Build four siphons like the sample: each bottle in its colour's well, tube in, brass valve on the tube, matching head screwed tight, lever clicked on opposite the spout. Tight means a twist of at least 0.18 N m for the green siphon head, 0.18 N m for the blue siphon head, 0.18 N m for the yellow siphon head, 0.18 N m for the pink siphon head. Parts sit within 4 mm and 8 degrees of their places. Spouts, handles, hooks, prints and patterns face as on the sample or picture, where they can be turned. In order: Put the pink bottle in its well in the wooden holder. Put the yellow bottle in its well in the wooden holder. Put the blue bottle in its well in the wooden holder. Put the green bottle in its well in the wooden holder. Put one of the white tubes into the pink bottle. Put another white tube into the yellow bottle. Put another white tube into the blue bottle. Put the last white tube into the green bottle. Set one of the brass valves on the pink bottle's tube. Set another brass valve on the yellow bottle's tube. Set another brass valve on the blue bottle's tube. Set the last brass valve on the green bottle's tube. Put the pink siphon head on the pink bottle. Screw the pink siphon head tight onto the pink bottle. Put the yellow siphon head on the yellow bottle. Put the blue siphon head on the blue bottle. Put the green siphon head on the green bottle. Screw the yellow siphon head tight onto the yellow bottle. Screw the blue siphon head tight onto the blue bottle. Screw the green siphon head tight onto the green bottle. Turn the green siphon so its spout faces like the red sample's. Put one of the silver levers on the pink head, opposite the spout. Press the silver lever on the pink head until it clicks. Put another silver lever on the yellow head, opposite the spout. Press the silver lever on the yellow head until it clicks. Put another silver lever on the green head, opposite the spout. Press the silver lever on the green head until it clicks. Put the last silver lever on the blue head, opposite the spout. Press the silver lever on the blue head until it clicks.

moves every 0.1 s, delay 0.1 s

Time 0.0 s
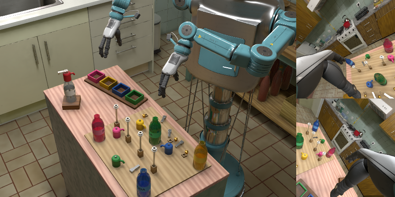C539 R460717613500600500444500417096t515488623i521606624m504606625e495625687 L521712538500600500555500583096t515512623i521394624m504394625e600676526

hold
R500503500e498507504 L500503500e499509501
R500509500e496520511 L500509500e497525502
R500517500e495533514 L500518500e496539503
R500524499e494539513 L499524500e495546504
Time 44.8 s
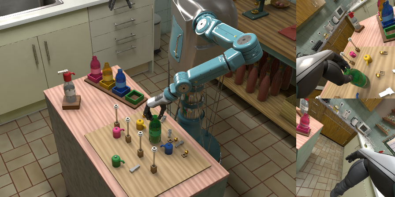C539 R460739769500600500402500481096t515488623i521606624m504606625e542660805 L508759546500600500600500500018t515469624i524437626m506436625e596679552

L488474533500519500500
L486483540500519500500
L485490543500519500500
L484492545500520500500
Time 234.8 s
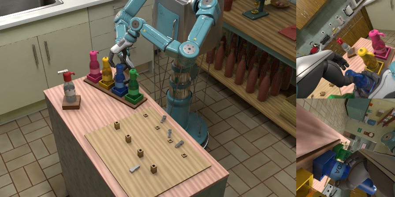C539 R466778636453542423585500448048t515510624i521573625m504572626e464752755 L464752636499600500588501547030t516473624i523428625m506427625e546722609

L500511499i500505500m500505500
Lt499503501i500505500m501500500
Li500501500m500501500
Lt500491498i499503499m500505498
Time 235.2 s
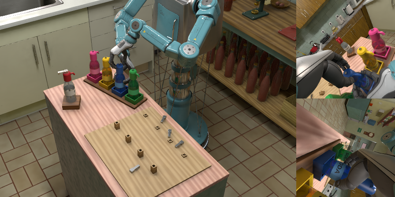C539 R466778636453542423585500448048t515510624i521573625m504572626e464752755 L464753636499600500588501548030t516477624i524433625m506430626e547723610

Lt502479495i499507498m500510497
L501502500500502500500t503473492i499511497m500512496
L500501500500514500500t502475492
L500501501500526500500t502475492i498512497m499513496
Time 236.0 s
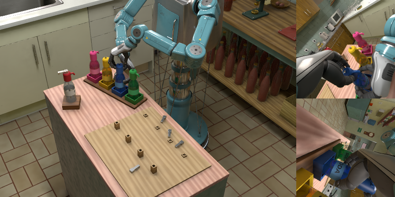C539 R466778636452542423585500448048t516510624i521573625m504572626e465752755 L465755636500600499600500501027t520475624i524433625m506432625e553721606

L500501500501526499500
L501501500500523500500t494475492
L500501501500519500500
L500501501500514500500t492476492
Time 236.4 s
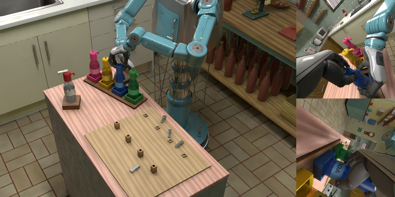C539 R466777636452542423585500447047t516510624i521573625m504572626e465752755 L465755636500600500594500467026t522474624i524433625m505433625e555719605

L500501501500508500500
Lt488476492
R501500499
hold
Rt499521497i499486497m501492497 L500501501500499499500t486478493i499511497m501508497
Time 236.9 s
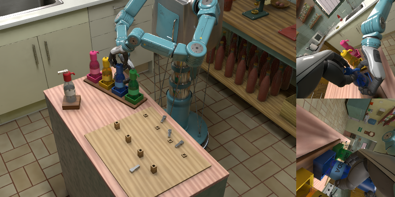C539 R466777636451542423585500447047t516511624i521573625m504572626e465753755 L465755636499600500591500459026t523474624i524433625m505434625e554719605

R501500499499498499500t500507499i500495499m500497499 L500501501500485499500t485481494i499509498m502507498
R501500499499499498500t500499500i500501500m500501500 L500501500500472500500t486484495i499508498m502506498
R501500500500499499500m500502500 L500501500500478501500t489486496i500507498m502506498
R501500500501498501500t500499500i500502500m500502500 L500501499500491500500t493487497i500506499m501507498
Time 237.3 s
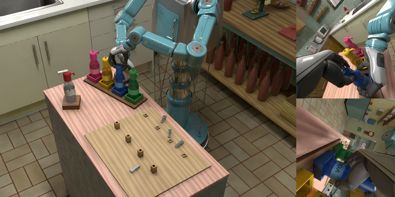C539 R466778636452542423585499447050t516509624i521574625m504573626e465753755 L465755637500600500598500480028t517475624i524433625m506431626e554719605

R500500500t500499500i500503500m500502500 Lt498488497i499504499m500507498
Rt500496500i500508500m500507499 Lt501489498
Rt499493500i500512500m500514499 L500501500500500500500
Rt499496500m500512499 L500501500500499500500t503489498i499502500
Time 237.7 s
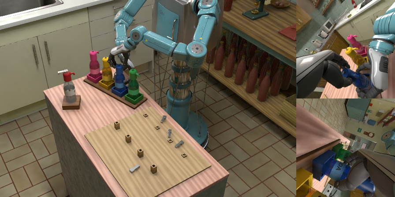C539 R466777635453542423585500448054t517507624i521577625m504576626e464752755 L465755636500600500599500488028t510476624i524435625m507430626e554719605

Rt499500500m500506500
Rt499503500 Lt504489498
Lt504489498
hold
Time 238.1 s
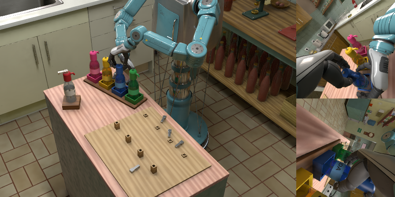C539 R466777636453542423585500448070t516503624i521587625m504588625e464752755 L465755636500600500599500488029t510476624i524434625m507430626e554720606

hold
Lt504489498
R504497506 L500501499500497500500t505482495i499506498m499509497
R510492516 L500501499500493500500t506474492i499510497m499513495
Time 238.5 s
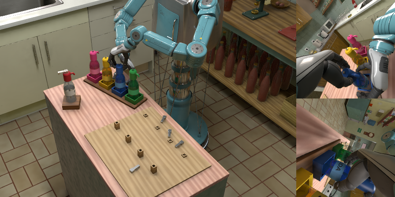C539 R466777636453542423585500448068t515505624i521588625m504588625e464752755 L465755637500600500599500488029t512476624i524434625m507430626e554720606

R515487524 L500501500500492500500t505474492
R519484528 Lt505474492i498512497m499514495
R524484520
R530488505
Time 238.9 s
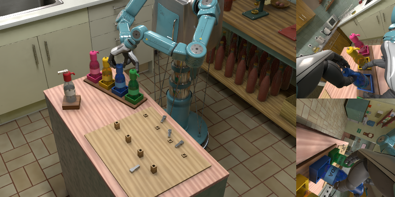C539 R472772645453542423586500448068t515505624i521588625m504588625e467756764 L465755637500600500600500496027t515475624i525434625m507431625e554720606

R531493492 Lt501486497i499506498m500507498
R526498486e523511483 L500501499500501500500t499500500i501500500m501500500
R522501480 Lt500501500i500499500m500499500
R521504472 L500501499500499500500t500501500i500498500m500498500
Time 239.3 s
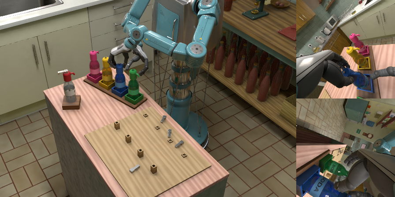C539 R483769644453542423585500448068t515505624i521588625m504588625e476761761 L465755637500600500600500496028t515476624i524434625m506431625e554720606

R515507468 Lt500501500i500498500m500498500
R503510468 Lt500502500i500497500m500497500
R493512472 L500495499500499500500t500509500i500489500m500492500
R489512477 L501486498500496500500t500509500i499488500m500491500
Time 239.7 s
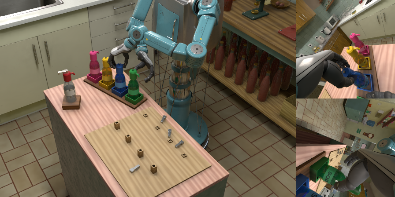C539 R490772631453542423585500448068t515505624i521588625m504588625e481760749 L465755636500600500600500497034t515478624i525431626m506428625e554720606

R489510481t500507500i500494500m500495500e489486483 L506482494500492500500m500494500
R490510483e486483484 L513484487500487500500i499497500
R492507487i500495500m500495500e489486487 L517488483500484500500
R496504493t500500501i500495500m500495500e495493494 L519491481500483500500
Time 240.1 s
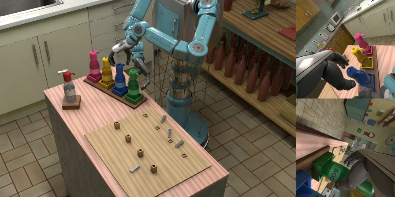C539 R486776623453542423585500448062t515508624i521585625m504585625e477755741 L467750634500600500600500505051t515486624i524420626m506420626e556718604

Rt500498500i500495500m500495500e498499499 L517493483500485500500
Ri500495500m500495500 L514495486500488499500
Ri500495500m500495500 L514497486500488499500
Ri500495500m500495500 L517498482500485500500e515494496
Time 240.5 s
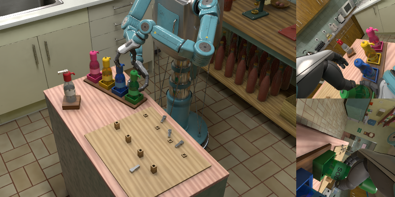C539 R484778620453542423585500448054t515509624i521578625m504578625e476753739 L475746626500600500595500530052t515487624i524420626m506420626e562716602

Ri500501500m500495500 L519502481500483500500
Ri500501500m500495500 L518508482500482500500
Rt500507500i500497499m500499499 L514516487500485499500
Rt500518499i500489498m500496498 L507520493500489499500
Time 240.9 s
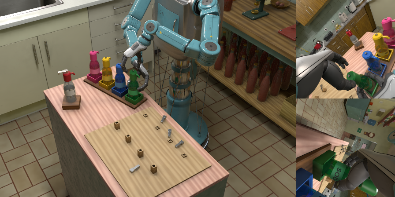C539 R484778620453542423585500448053t516507624i521576625m504573626e476753739 L482747619500600500585500552052t515487624i524420626m506420626e568715601

Rt501527497i500484497m500493498 L502517497500493500500
Rt501529496i499483497m501491498
Ri499483496m501489497 L500502500
Rt502528495i499482496
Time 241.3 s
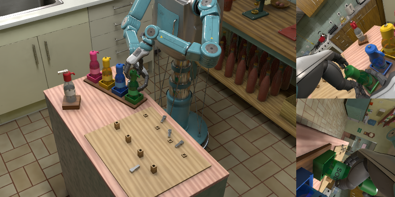C539 R484778620453542423585500448048t515511624i521574625m504574625e476753739 L484753617500600500579500561052t515487624i524420626m506420626e570717601

hold
Rt502529495m500490497 L501500497
L502500490
L499501482
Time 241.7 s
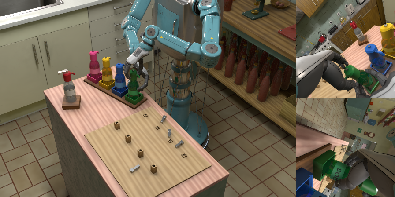C539 R484778620453542423585500448048t515510625i521573625m504573625e476753739 L484753616500600500579500561052t515487624i524420626m506420626e570717601

L494501475
L484500476
L472500482
R500500501 L465500496
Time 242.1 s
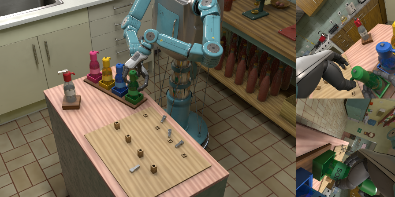C539 R484778620453542423585500448048t515510625i521573625m504573625e476753739 L481754607500600501579499561053t516488624i524420626m506420626e570717601

L466500513t499497500e464502508
L477500527e471502508
L492500535t502497500e482504506
L510501535e496506503
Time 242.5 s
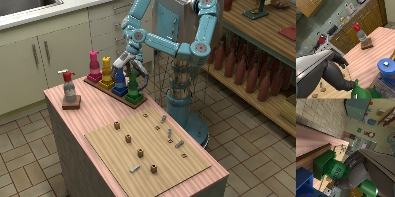C539 R484778620453542423585500448048t517510625i521573625m504572625e476753739 L468754611501600500579499561052t513487624i524420626m506420626e557718604

L525501527t503500500e512503498
L534501511
Rt499529495i500483496m500491498 L536501494t501503501
L528501478
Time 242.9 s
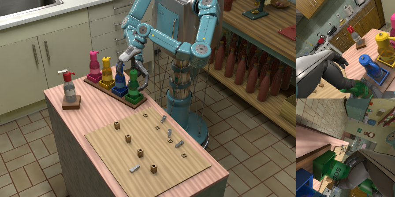C539 R484778620453542423585500448048t517510625i521573625m504573625e476753739 L477754622500600500579500561049t516484624i524420626m506420626e561719604

L515501467t499504500
L498501465
L481501469t498503500
L469500482t497501500
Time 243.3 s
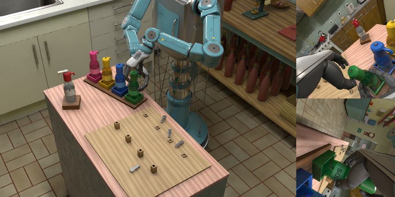C539 R484778620453542423585500448048t514511624i522573625m504574626e476753739 L483754610500600501579500561053t518487625i524420626m506420626e572717601

Rt503528495 L464500499
L468500516t499497500
L478500529t502497500e471502507
L494500535t502497500
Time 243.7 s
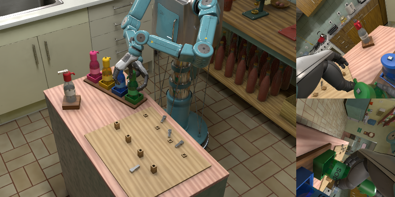C539 R484778620453542423585500448048t517510625i522573625m504572626e476753739 L470754608500600501579499561055t513489625i524420626m506420626e559719604

L512500534
L526501524t503500500
L535501509
L534501492
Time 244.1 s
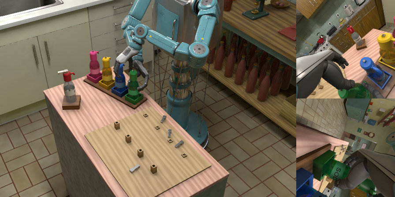C539 R484778620453542423585500448048t517510625i522573625m504573626e476753739 L473754621500600500579500561050t515484624i524420626m506420626e558720604

L527501476t500503500
L513501467
L496500464
L479500471t498502499
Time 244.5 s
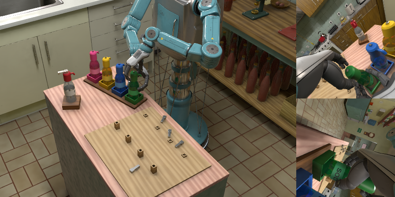C539 R484778620453542423585500448048t515511624i522573625m504574626e476753739 L484755613500600500579500561051t518486624i524420626m506420626e571718601

L467500484t497501499
L465500501e466501506
L471500516t499497500e468501507
L481500523
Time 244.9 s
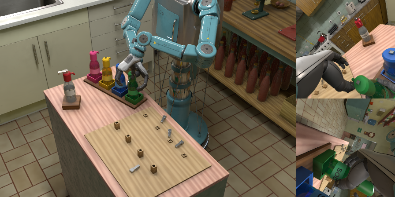C539 R483777620453542423585500448048t517510625i522573625m504572626e476753739 L473755606501600501579499561055t513490624i524420626m506420626e563718603

L492501522t502497501
L498500516
Lt503499501
L502493502500497500500t503500500
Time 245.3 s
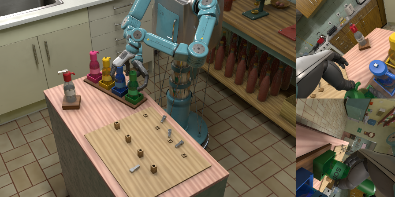C539 R484778620453542423585500448048t517510625i522573625m504572625e476753740 L468755614500600500579500561051t513486624i524420626m506420626e556719605

L506481501500493500500
Rt499529494i499484496 L513475503500490500500t501498500i500501500m500501500
L521480506500489499500t500490499i500505499m500505499
L525492507500489499500t499499500i500502500m500503500
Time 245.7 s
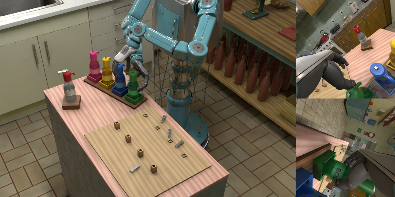C539 R484778620453542423585500448048t516510624i522573625m504573626e476753739 L471749616500600500574500568050t516485624i524420626m506420626e555717604

L526505507500490500500t500494499i500504499m500504499
L521517505500491500500t500489498i500507499m500507499
L512525503500492499500t500497500i500504500m500504500
L504522501500494499500t499499501i500503501m500504501e502507502
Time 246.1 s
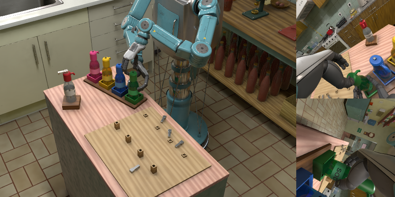C539 R484778620453542423585500448048t515510624i521573625m504573626e476753739 L481750618500600500562500578036t516477623i524426625m506426625e559719604

L501513500t499506502i500503501m500503501
Lt499506501i500504500m500505500
Lt499505501i500506500m500505500
Li500505500m500505500
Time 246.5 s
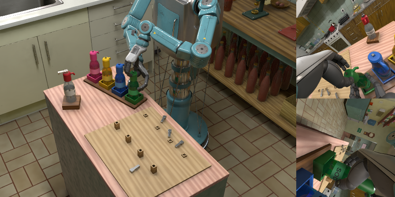C539 R484778620453542423585500448048t516511624i521573625m504573626e476753739 L482753619500600501558500581031t516477623i524430625m506431625e559720604

L501510499t499503501i500505500m500501500
Lt499503501i500506500m500499500
Li500505500
L501510499499507500500t500498500i500502499m500503499
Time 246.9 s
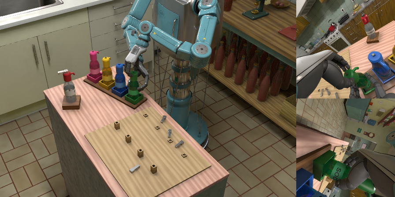C539 R484778620453542423585500448048t516511624i521573625m504573626e476753739 L482753619500600501558499581029t516479623i524436626m506433625e559720604

L501509499499519500500t500495500i499502498m500505498
L501509499500528499500i499502499m500504499
L501509499500531499500
L501509499499531500500
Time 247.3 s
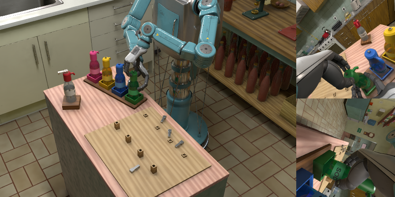C539 R484778620453542423585500448048t516510624i522573625m504573626e476753739 L482753619500600501575499566028t517478623i524436625m506434625e565718602

L501509499499530500500t497497500i500504499
L501509499500527500500
L501509499500525500500t493497500
L501509499500521500500
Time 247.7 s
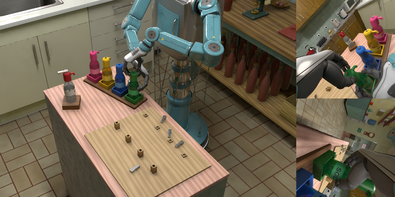C539 R484778620453542423585500448048t516510624i522573625m504573626e476753739 L482753619500600500594500534027t520477623i524436626m506435625e573716601

L501509499500517500500
L501509499500512500500
hold
hold
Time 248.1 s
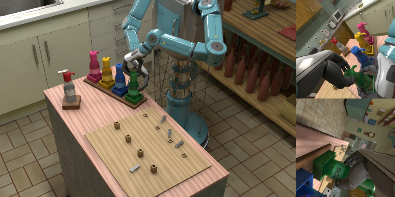C539 R484778620452542423585500448048t516511624i522574625m504573626e476753739 L482753620500600500600500506027t521477623i524436626m506435625e575715600

hold
L501509499500507500500
L501509499500512500500
L501509498500512500500e504497499
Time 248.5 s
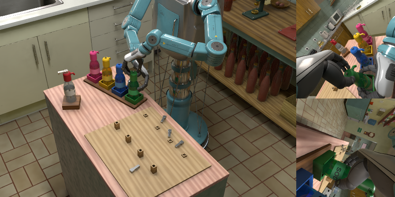C539 R484778620452542423585500448048t516511624i522574625m504573626e476753739 L482753620500600500600500502027t521477623i524436626m506435625e575715600

L501509499499511500500
L501509499499510500500
L501509499500508500500
L501509498
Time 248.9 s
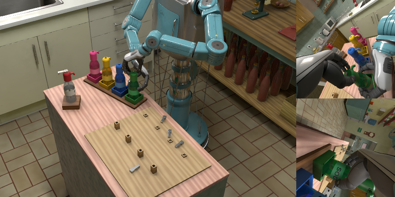C539 R484778620452542423585500447048t517511624i522574625m504573626e477753739 L482753620500600500599500489026t522476623i524436625m506435625e575713600

hold
hold
R500500499499500499500t499514499i499491499m500495499 L501509498500484499500
Rt500499500i500499500m500499500e496498501 L500509497500470499500
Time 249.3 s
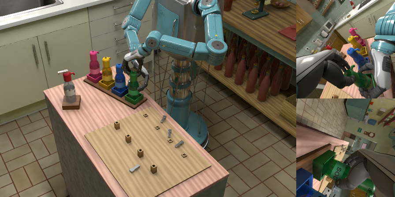C539 R484778620452542423585500447048t516511624i522574625m504574626e476753739 L482753620500600500599500485026t522476623i524436625m506435625e575713600

Ri500501500m500501500 L500509498500477500500t491499500
R499500500500499500500t501499500i500502500m500501500 L500509498500491501500t494498500i500501499
R499501500501499500500t500499500i500502500m500502500e493495500 Li500501500
Rt500498500i500502500m500502500 L501509498500503500500
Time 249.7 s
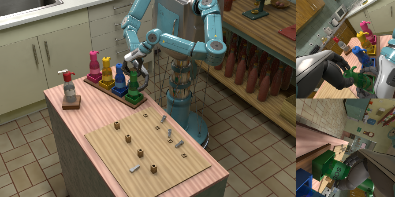C539 R484777620453542423585499448053t516509624i522576626m504576627e475753739 L482753620500600500599500514027t515478623i524438625m506433625e575714600

Rt499494500i500509500m500512499 L501509499500517499500
Ri500510500m500512499 L501509499500532499500
Rt499498500 L501509498500539500500
Rt499501500m500503499 L501509497500541500500
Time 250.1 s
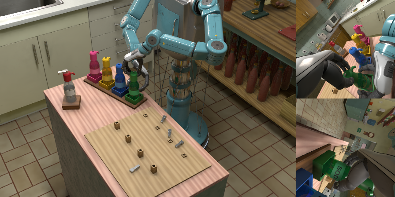C539 R484777620453542423585500448066t516504624i522584626m504586626e474751739 L482753620501600500600499491027t517478623i524437625m506434625e575713600

L501509497500542500500
Rt500502500i499501500m500499500 L501509498500542500500t496497500i499503499
L501509498500542501500
L501509498501540501500
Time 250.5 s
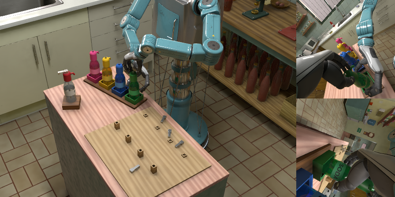C539 R484777620453542423585500448068t515505624i522587626m504588625e474751739 L483753620501600499578499437027t520477623i524437625m506434625e569714601

L501509498501526500500
L500509498500511500500
R500500499
Lt493496500i500505499m500503499
